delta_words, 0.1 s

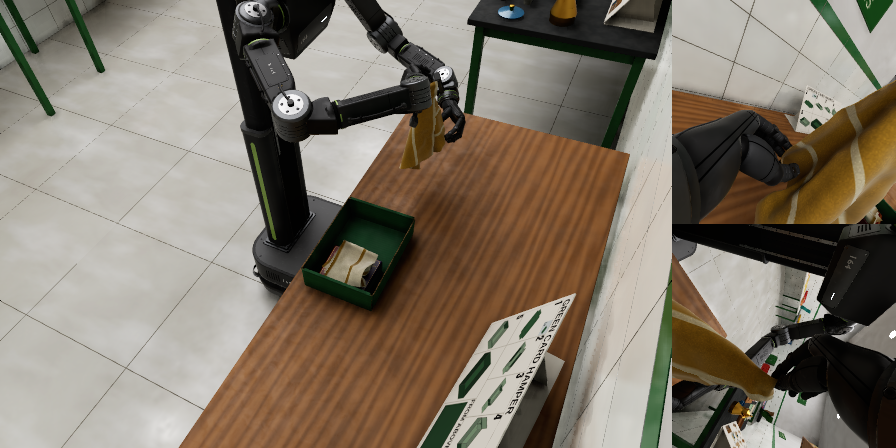R 181 878 1251, 65 47 59, -67 0 74, 0, tips 11 38 105, 19 43 105, 2 40 106, -11 38 102, -23 39 92. L 243 1055 1253, -57 34 -75, -79 0 61, 17, tips 13 -24 105, 17 -52 106, 3 -53 106, -11 -55 102, -23 -56 91. Base. Camera 2075, -5 75 66, 100 7 0

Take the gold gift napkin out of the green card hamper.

R right 0 tipaway 0t502507498i498493497m501497498r500500500 L right 0 close 9t500496500i500507500m500506500r500505500l500505500 B500500500
